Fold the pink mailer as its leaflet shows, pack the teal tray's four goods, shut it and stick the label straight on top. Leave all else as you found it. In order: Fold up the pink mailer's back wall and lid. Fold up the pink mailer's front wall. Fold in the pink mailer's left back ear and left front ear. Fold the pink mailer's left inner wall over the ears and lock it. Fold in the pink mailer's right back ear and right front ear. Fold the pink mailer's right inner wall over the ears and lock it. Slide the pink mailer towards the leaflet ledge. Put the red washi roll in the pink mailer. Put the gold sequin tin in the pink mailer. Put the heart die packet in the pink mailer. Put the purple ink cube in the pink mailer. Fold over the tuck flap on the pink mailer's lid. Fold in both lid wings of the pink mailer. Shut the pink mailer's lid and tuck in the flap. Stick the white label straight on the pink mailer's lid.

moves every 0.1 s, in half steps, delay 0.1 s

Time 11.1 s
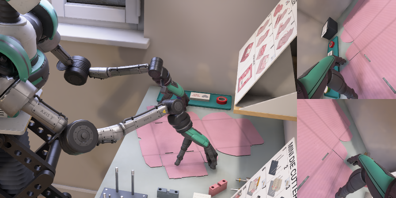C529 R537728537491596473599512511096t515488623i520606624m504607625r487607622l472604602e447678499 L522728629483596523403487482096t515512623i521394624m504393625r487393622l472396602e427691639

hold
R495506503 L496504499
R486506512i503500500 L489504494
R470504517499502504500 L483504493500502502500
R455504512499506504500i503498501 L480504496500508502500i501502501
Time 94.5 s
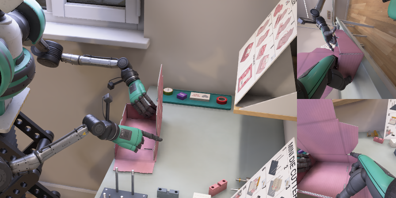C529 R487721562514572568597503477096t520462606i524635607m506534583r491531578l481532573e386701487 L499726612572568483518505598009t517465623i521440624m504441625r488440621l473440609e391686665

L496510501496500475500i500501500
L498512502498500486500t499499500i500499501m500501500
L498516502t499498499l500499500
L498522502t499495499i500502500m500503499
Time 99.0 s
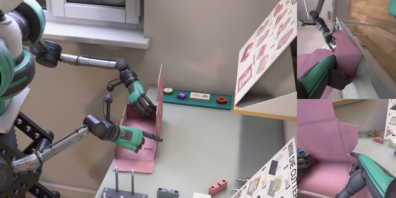C529 R487721562514572568597502477096t523461606i525634607m506534583r491531578l481532573e387701487 L499727612567572484518505598010t514466624i521440625m504442626r488441621l473440609e394685666

hold
Rt500501500i501501499
Rt500501500
Rt499500500
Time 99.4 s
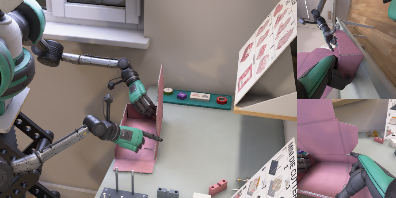C529 R487721562514572568597502477096t524462605i526634607m506534583r491531578l481532573e387701487 L499726612565574484518506598010t514466624i521440625m504442626r488441621l473440609e395684666

hold
Rt499500501i499501499
Ri498501499
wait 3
Ri500502498 L500500500499498492500t502494498i500503499m500503499
R498506502 L500500500498496486500t502492498m500504499r500501500
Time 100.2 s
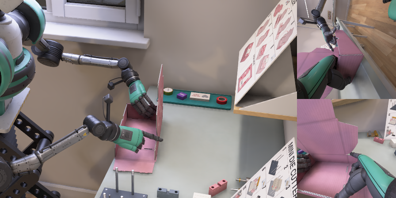C529 R487721562514572568597502477096t524461606i525634607m506534583r491531578l481532573e387701487 L499726612565574484518506598010t514466624i521440625m504442626r488441621l473440609e395684666

L498502500499498482500
Ri499502498 L496502499498500479500
L496504499498500479500t501491498i500503499m500504498
Ri498502498 L498506500497500481500r500501500
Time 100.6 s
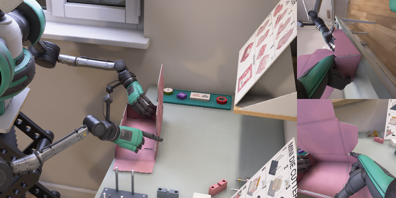C529 R487721562514572568597502477096t524461606i526635606m506534583r491531578l481532573e386701487 L499726612574566484517505598009t514466624i521441625m504442626r488441621l473440609e390686666

L498510500500500488500t501490497i500504499m500505498
L498518500t501488496
L498526500t501487496i499505499r500501500
Ri499502498 L498532500
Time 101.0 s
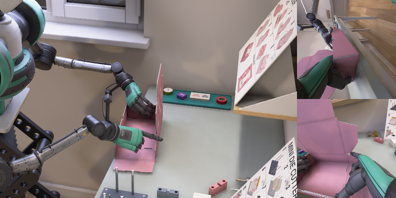C529 R487721562514572568597502477096t524461606i525636605m506534583r491531578l481532573e386701487 L499726612579560484517504598008t515465624i521442625m504443626r488442621l473440609e388687664

hold
Li500505498r500502499
Ri500502498 L500530500499502494500
Ri500502498
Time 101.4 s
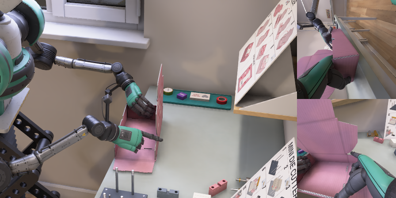C529 R487721562514572568597502477096t525461606i525637604m506534583r491531578l481532573e386701487 L499727612578561484517504599008t514465624i521442625m504443626r488443621l473440609e388687665

Ri500502498
Ri501500500
hold
Ri500499501 L498522500499502494500t504478492i500509497m501507497
L500512502500502498500t505468485i499515494m501511495r500503499l500501500
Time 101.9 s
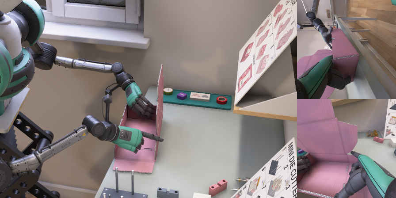C529 R487721562514572568597502477096t525461606i526639603m506534583r491531578l481532573e386701487 L499727612577562484516505599008t514465624i521442625m504443626r488443621l473440609e388687665

L500504500502502502500t506467484
L502496500501502508500t506467483i499517493m501512494r500504499
L502492498494502509500t506468484i500514494m501511495
L500492500487502506500r501504498l500501500
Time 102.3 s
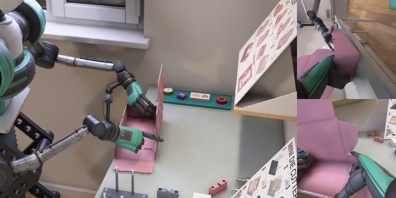C529 R487721562514572568597503477096t525461606i525638603m506534583r491531578l481532573e386701487 L499727613573566485517504599003t514463623i520444624m504444625r487443621l473441609e390686666

L500496500481502503500r501505498
L500498502479500502500
L502498500484500501500
L500498500
